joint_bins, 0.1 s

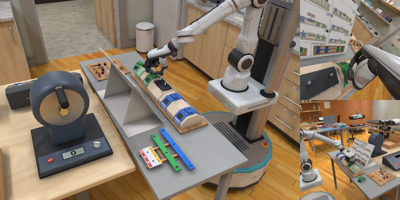R joints 7 -6 128 -59 39 63, 554 -139 79, 6 -7 -100, 71 -70 9, 0, tips 24 52 153, 26 82 156, 9 64 89, -14 61 80, -31 59 73. Torso joints 321. Base. Camera 1107 1013 825, -34 -73 -59, -91 41 2

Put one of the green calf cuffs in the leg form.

128 128 128 128 128 128 17 128 127 128 128 128 128 128 128 129 128 128 130 128 128 130 128 128 128 128
